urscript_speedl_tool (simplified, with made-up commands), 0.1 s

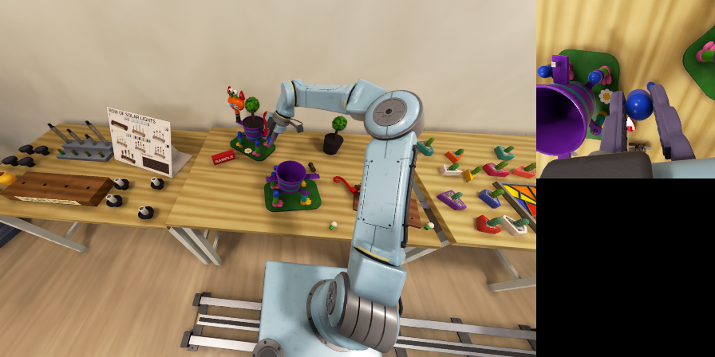R 11 464 570, -37 92 -14, -38 0 93, 22. Base. Camera 693, 0 78 63, 100 0 0

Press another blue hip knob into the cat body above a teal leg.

speedl(in_tool([-0.157, -0.162, -0.059, -0.04, -0.01, 0.03]), a=5)
rq_move(211)
set_base([0.000, 0.000, 0.00])
